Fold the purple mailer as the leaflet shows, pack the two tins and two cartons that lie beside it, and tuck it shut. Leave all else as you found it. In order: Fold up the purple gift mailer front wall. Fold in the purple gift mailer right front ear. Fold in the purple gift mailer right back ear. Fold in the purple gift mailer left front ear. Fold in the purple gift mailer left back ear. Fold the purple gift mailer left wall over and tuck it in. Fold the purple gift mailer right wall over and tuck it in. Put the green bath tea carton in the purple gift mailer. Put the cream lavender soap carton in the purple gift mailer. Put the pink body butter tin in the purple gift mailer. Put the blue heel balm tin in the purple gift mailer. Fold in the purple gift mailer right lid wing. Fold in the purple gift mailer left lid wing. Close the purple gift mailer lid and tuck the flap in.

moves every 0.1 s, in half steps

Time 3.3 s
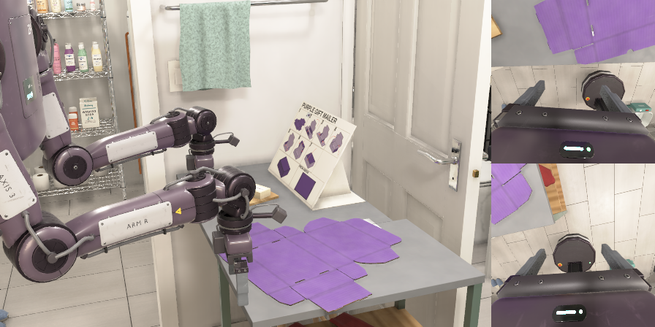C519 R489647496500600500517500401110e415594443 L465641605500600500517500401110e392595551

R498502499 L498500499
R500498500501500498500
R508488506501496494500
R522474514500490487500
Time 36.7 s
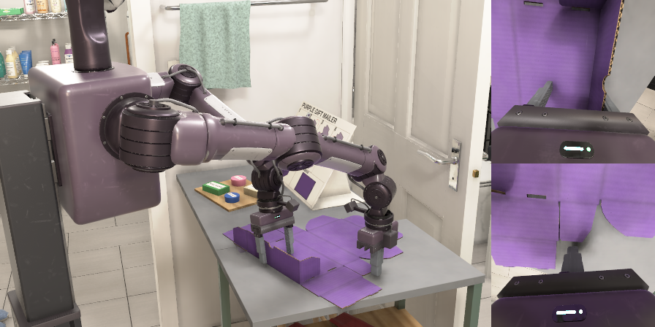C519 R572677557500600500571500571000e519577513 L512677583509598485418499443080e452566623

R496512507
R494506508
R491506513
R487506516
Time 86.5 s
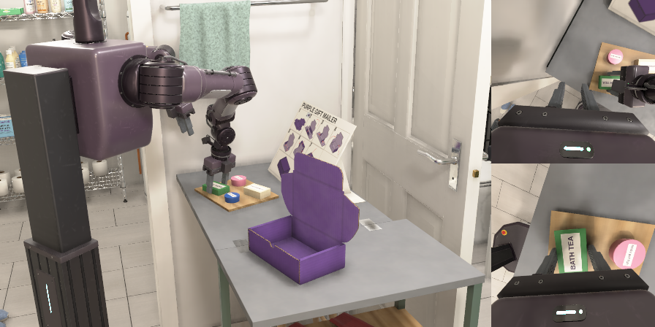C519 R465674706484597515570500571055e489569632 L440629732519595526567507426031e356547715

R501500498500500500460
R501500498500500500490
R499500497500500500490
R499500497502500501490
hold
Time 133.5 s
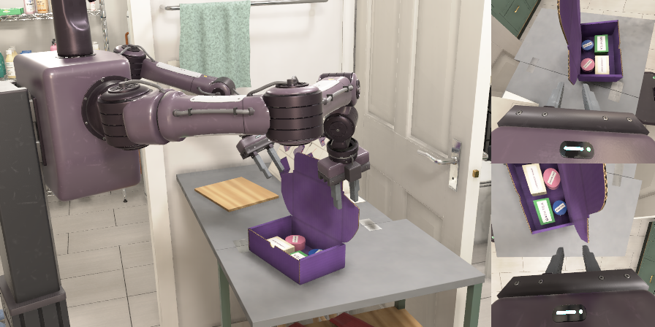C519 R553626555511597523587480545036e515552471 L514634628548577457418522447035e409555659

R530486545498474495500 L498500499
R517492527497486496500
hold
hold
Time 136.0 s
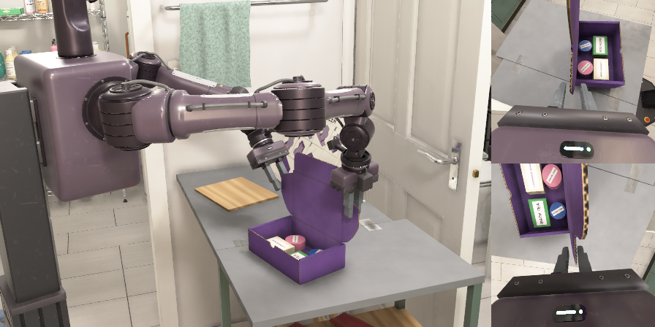C519 R558638563500599517584491554009e518554491 L520642623539578452416509446020e420560654

hold
hold
L498500499
hold
R493500496501504498500 L493500496500494500500
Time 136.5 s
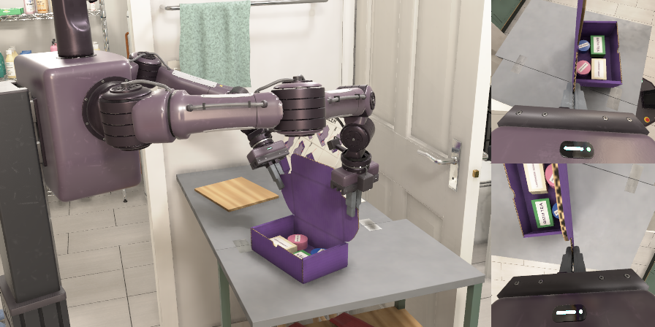C519 R558638563500599517584491554002e518554491 L520643623539578452416509446002e420560654

R483502489503514499500 L485502490499486497500
R477502488503524499500 L480502487499476497500
R479502489504530500500 L481502485497470496500e461510518
R483504493505534498500 L486502488498466495500
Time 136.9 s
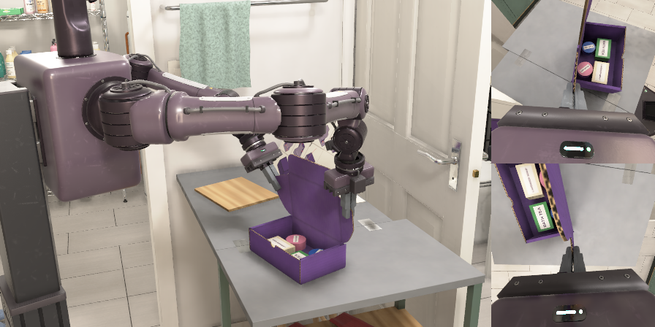C519 R554638561504598518591489539002e518556485 L516643621549577460427511433002e412562657

R485504494507536499500 L487504486498464495500
R484504496507536499500 L487502486497464494500
R484504496507536499500 L490504485497466494500
R484504496507536499500 L491504486498466492500
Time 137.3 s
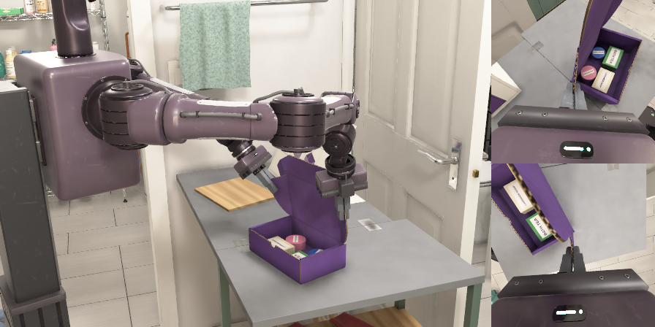C519 R551639560511597521598487512002e517558478 L514643618562574474449513415002e405565660

R483504498507536499500 L491504484498466492500
R483504498508536502500 L492504485497466494500e496514500
R485504499508536502500 L492504485497466494500e501514498
R484504500509536500500 L493504483497466494500e507518495
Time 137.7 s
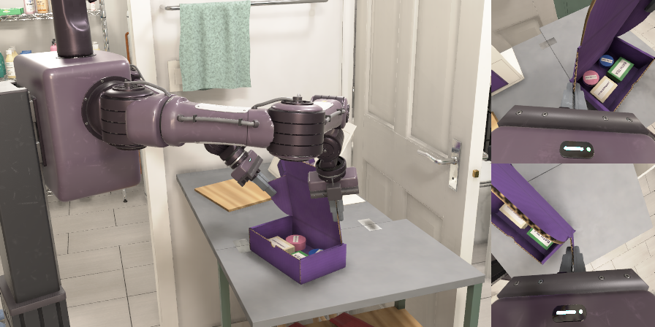C519 R548640560517596523598487484002e516560474 L512644615570570491475513404002e403569660

R484504500509534500500 L495504484496466491500e511520492
R484504500509534500500 L495506484496466491500
R486504501509536500500 L498504483495466493500
R485504503509536500500e500502500 L498504483495466493500
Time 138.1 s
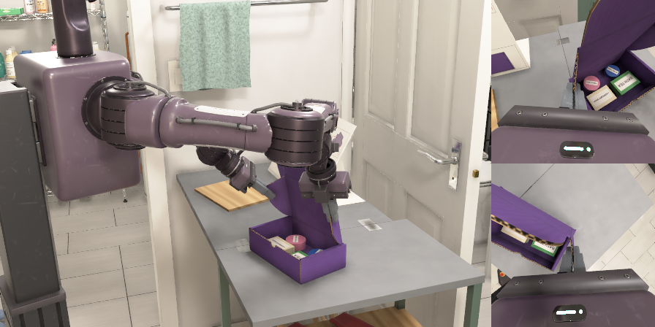C519 R545640560523594524590489457002e515562472 L512645612575566509502511401002e406574658

R485506503509534500500 L498506483496466491500
R486506504511534501500 L500506484496466491500
R486504504511534501500 L500504484495466493500
R488504505511534501500 L501504485495466493500
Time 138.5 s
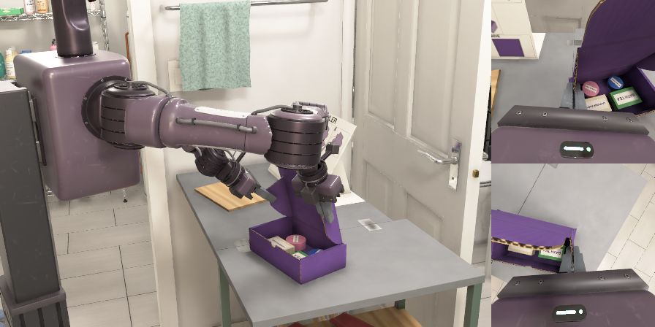C519 R543641561529593523575493434002e515563473 L512645608574562528530507405002e411582653

R487504507510534503500 L503504486495468493500
R489502508510534503500 L504502488494468494500
R491502509507532504500 L504502488494470494500
R490504506509528500500 L502504488495472493500
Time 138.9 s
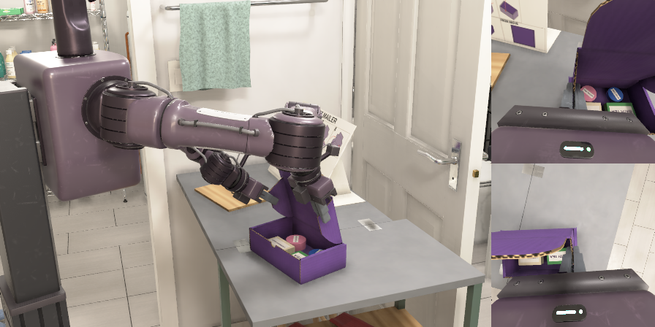C519 R541641563533592521555499417002e516565475 L513646606567560543553501415002e415592645

R487508502513524493500 L498508487499476486500
R483512498516516486500e493508478 L494512486506484480500
R483518493517506480500e488510462 L489516487512494477500
R482520491516498474500e483514455 L485520490517502477500
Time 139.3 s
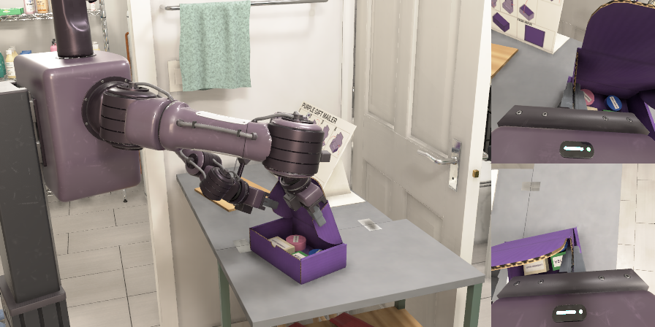C519 R538644562545585527544505411002e514567471 L512648603569548554564495423002e426586642

R482522488512492473500e481514451 L484522492519508476500
R484522487510488473500e477510454 L484522496522512480500
R488520489506484476500e480504457 L487520500522516484500
R493514492502488483514e487500473 L490514502516512491500
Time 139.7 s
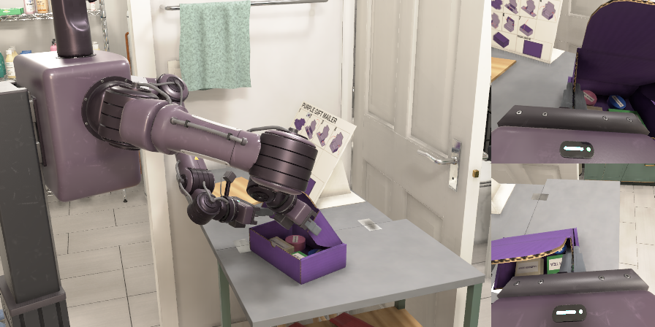C519 R535648560559571538552502415002e509569460 L509652603580528553556498417002e441573633

R496508495499494493500 L494506499509506496500
hold
L497502501
hold
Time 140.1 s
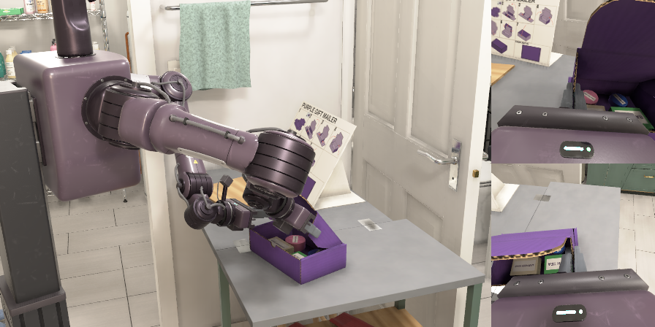C519 R535649559561569539554500416012e508569459 L509653603582525552554500416002e443572630

hold
hold
hold
R485484490
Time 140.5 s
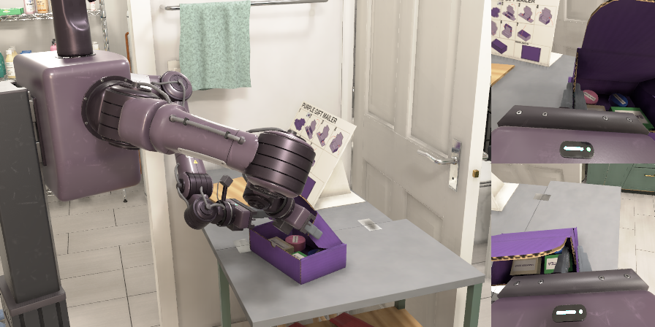C519 R535649559560570539554500416016e508569459 L509653603582525552554500416002e443572630

R475466480500498500540
R479460471496490500540
R491460466488482501540
R501464464484476500540
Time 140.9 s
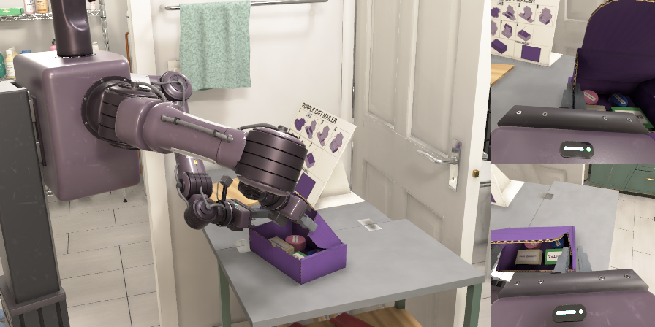C519 R531640553557571540560497420018e504565451 L509653603582525552554500416002e443572630

R509466466481472501540
R514466474479468500500
R515464481479468500500
R515458490479470500500
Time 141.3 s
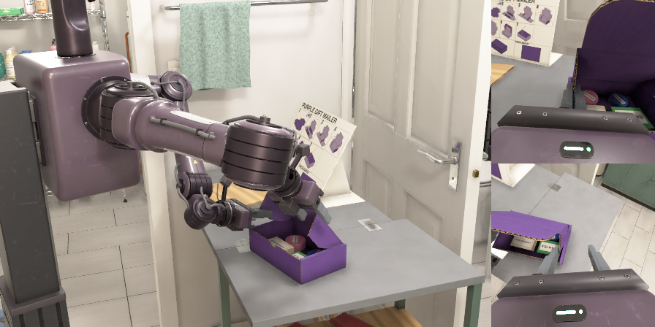C519 R534632547547578542577486438058e499560444 L509653603582525552554500416002e443572630

R513454500479470500500
R510456510481468501500
R505460516481468501500
R501464523479470500500e536480544
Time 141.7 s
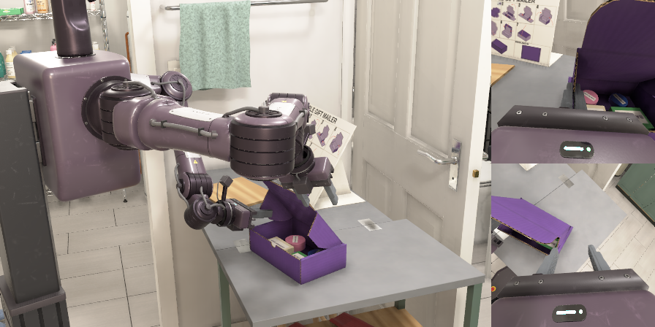C519 R537622548537584540590479461058e502557447 L509653603582525552554500416002e443572630

R497470532479470500500e537476554
R492476541479470500500
R487480545479470500500
R485484546479468500500
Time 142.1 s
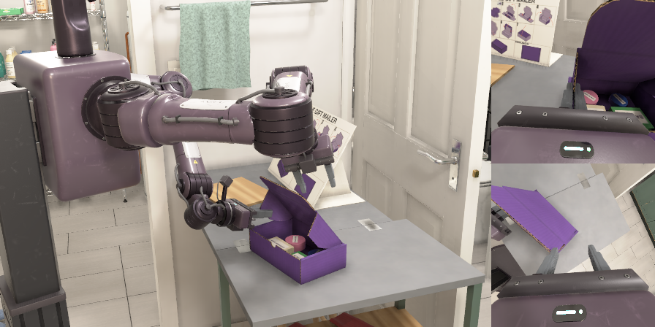C519 R536617557527590534596476487058e510552461 L509653603582525552554500416002e443572630

R482490547481468501500
R480498546481470501500e522464577
R478502545479470500500e516450576
R477506544479468500500e509446582
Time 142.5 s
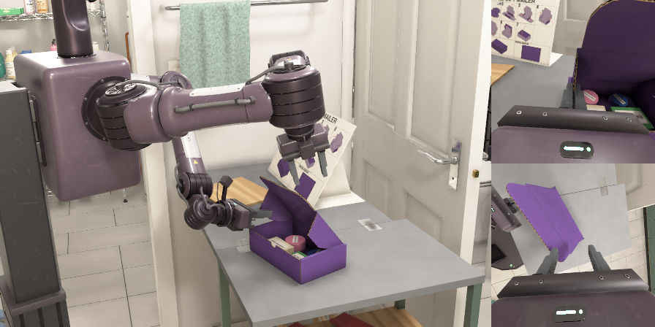C519 R532615567519595525596477514058e516544477 L509653603582524552554500416002e443572630

R475512543481468501500e502450581
R475514543481470501500e497454582
R476516541481470501500e493464585
R475516543482468500500e489474589
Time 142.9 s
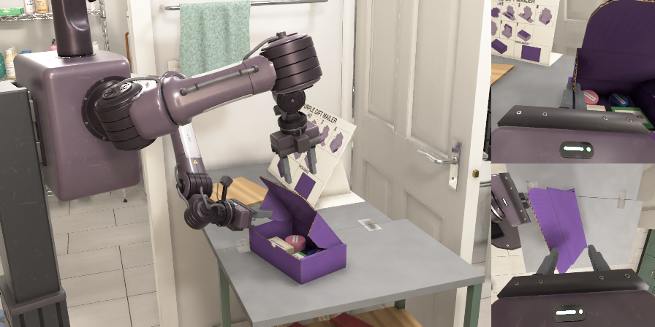C519 R527618577513598514590482540058e515534495 L509653603582525552554501416002e443572630

R473518538482470500500e484474582 L498502499
R471524516490482497500e490488544
R472530494500496496500e501504503
R474538481506500494500
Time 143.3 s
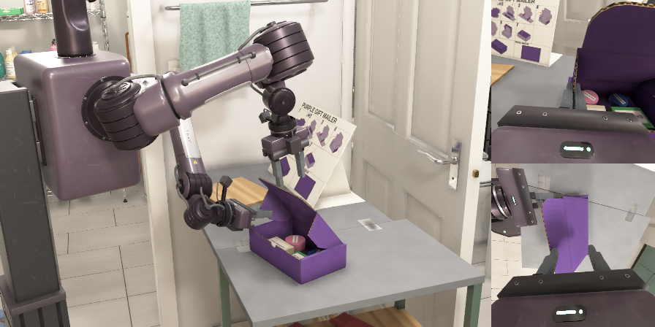C519 R521623581513599509583484554058e513532505 L508653603582524552554501416002e443572630

R478544482506500494500
R486552488503500495500
R496556495
R506556501499500502500
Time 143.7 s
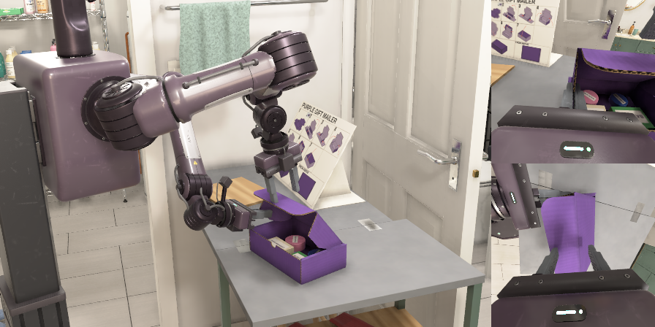C519 R518633579517598511582480554059e515536504 L508653603582524552554501416002e443572630

R514552508494500506500
R518544509491500513500
R516534508487502520500
R516528508482502525500
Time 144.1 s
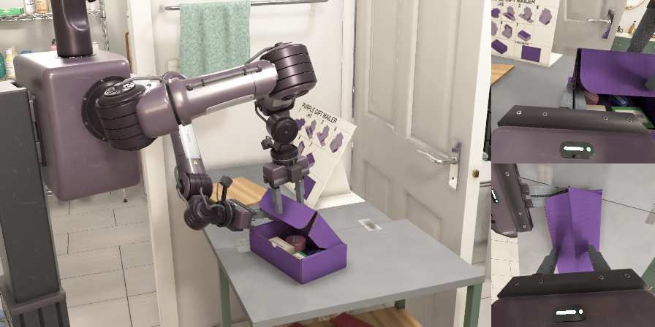C519 R521641581506600504584493554059e515542511 L509653603582524552554501416002e443572630

R516524508482500525500e485518562
R518522509484500526500
R518518509485500524500
R510512507491500513500
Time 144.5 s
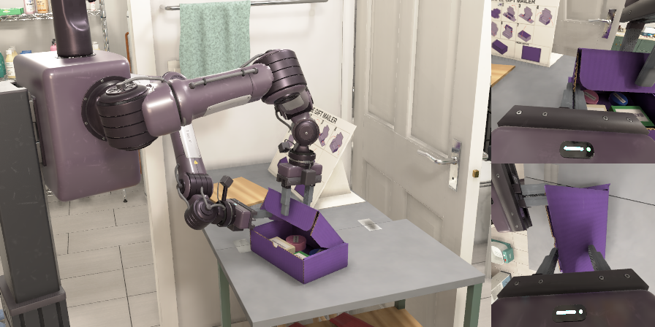C519 R525645583485598491582517554059e511546525 L509653603581524553554501416002e443572630

hold
R500504500500502500497
R500504500501502498496
R500504500501500498508
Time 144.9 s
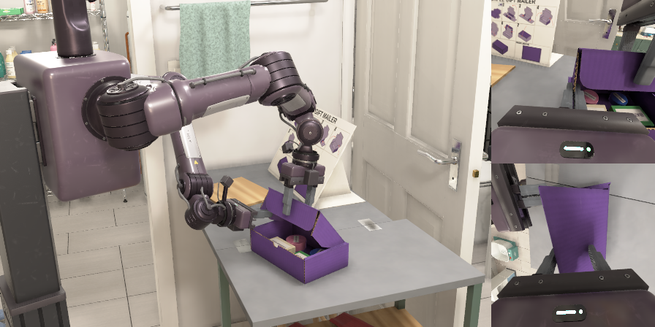C519 R525646583484598489582520553059e510547528 L509653603581524553554501416002e443572630

hold
hold
hold
hold
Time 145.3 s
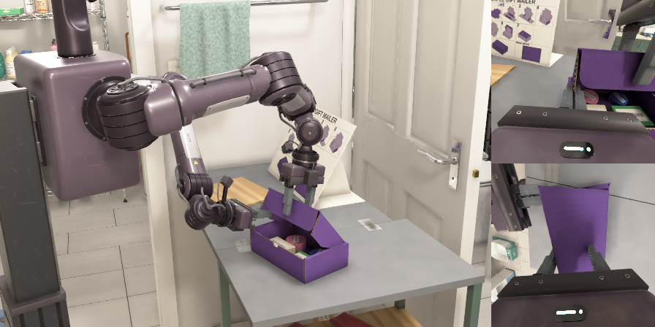C519 R525646583484598489582519554058e510547527 L509653603581524553554501416002e443572630

hold
R504502502500498500500 L499500497496496498512
R507502504500494500500 L497500496498492499500
R505502503501494498500 L481494485498494499500
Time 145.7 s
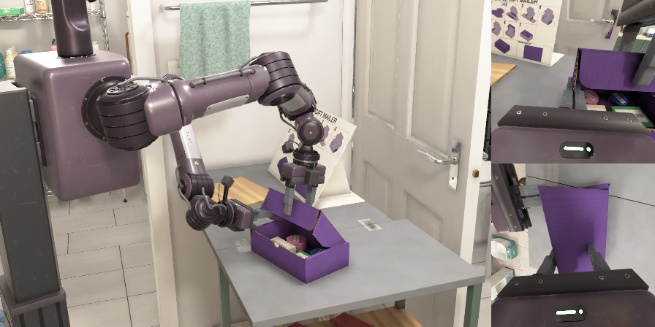C519 R526646584484598488581520556058e509547529 L509653603579525555557501418002e442574630

R503504499504498497497 L458486473499498497540
R497510496506500492500 L437468469499502497540
R491518491510502485500 L425454478499504497540e494472520
R490522490513502480490 L433442503499500497535
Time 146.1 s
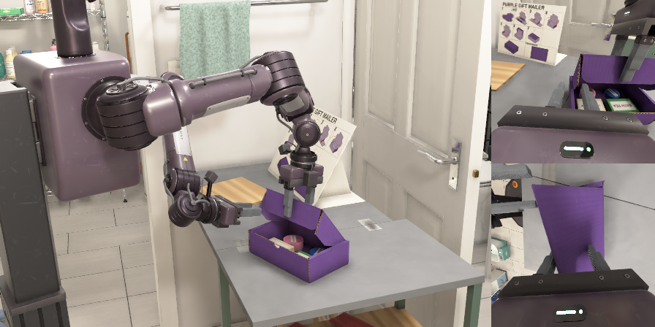C519 R525647583491599493581512557058e512547524 L497646598579525555557500418040e441572633

R490524490515500481510 L444438520
R485526490515500481506 L453444525
R484528487515502481511 L464456521
R483530489513502484500 L481474515
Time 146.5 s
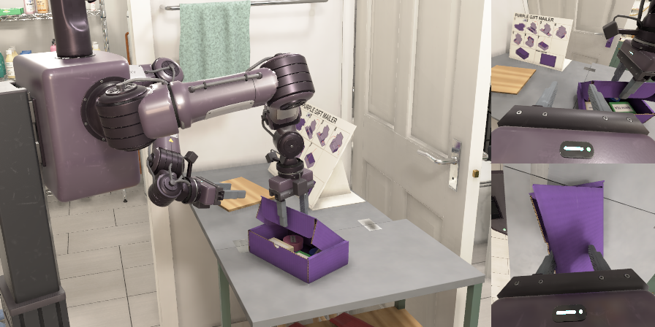C519 R523651582508600505581490558061e515547513 L486634602579525555557500418060e436563641

R487530491512502486505e506506480
R487528491508500489500e503504490 L498502499
R489524492506500494500e503512495
R489524492
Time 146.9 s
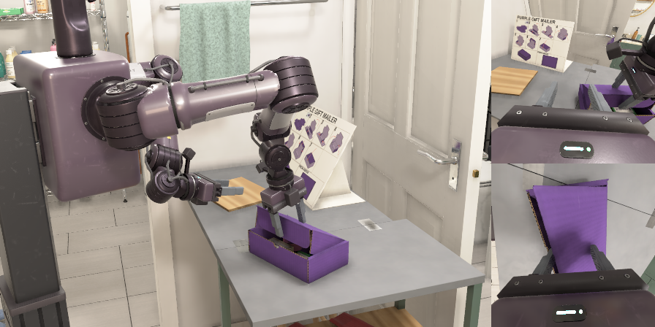C519 R521655580519597513580477556068e516548510 L485633603579524556558500418060e436562641

R487520491497500505514
R483516489490500515500
R487512491487500520509
R485514490486500522500
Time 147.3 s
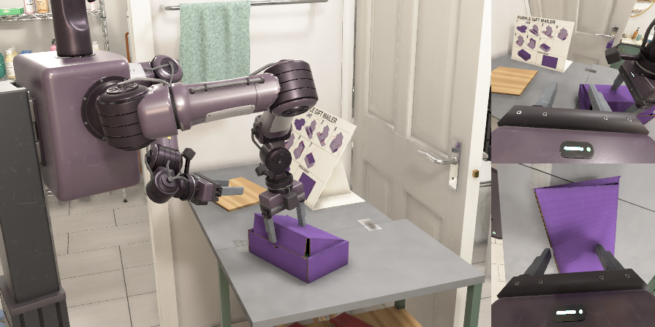C519 R519657579512599508581486557091e516549511 L485633603579524556558500418060e436562641

R487516491487500520500
R489516492488500518500
R490512493487500516500
R493512496492500511500
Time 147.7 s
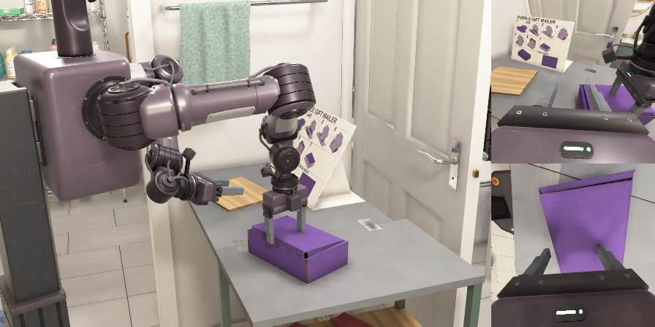C519 R518659578499600499582501558091e515551515 L485633603579524556558500418060e436562641

R495516497496500507500
R495518497497500505500
R495516497
R495514497
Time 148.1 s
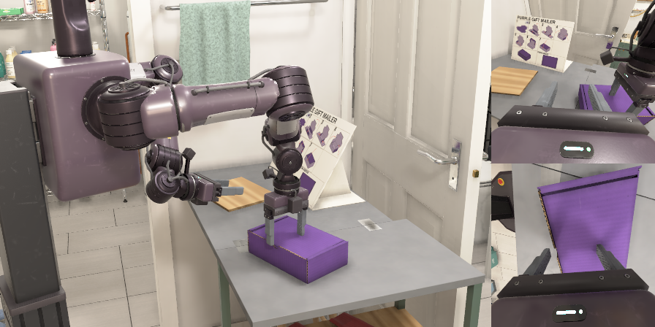C519 R518661578497600498582504558090e515553516 L485633603579524556558500418060e436562641

hold
hold
R496496495
R494478494
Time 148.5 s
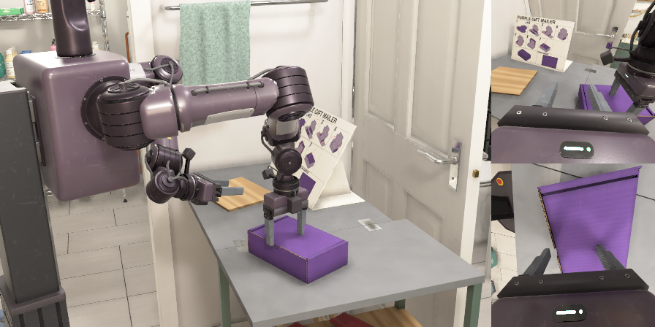C519 R517661577497600498582504558090e515553516 L485633603579524556558500418060e436562641

R498456492
R497442485499500502480e502460479
R497436467
R499434450
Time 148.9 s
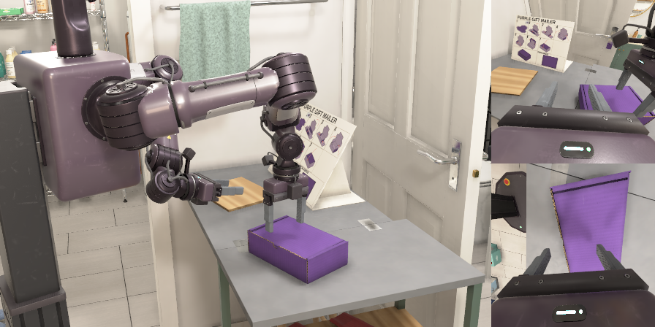C519 R517649574496600497581505558090e516545510 L485633603579524556558500418060e436562641

R499438438
R497444433
R497450437
R497458446
